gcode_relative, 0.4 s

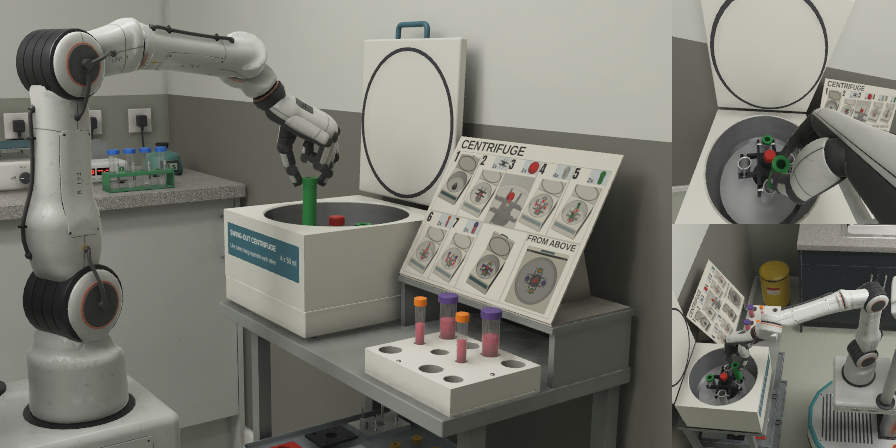R 611 190 285, 16 30 -94, 88 -48 -1, 14, tips 22 43 176, 21 93 177, 9 64 89, -15 61 79, -31 60 72. Base. Camera -341 -1316 531, 55 81 -19, 83 -56 0

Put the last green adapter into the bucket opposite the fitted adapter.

G91 G1 X0.0 Y0.6 Z-8.6 A0.0 B0.0 C0.0 S0.0
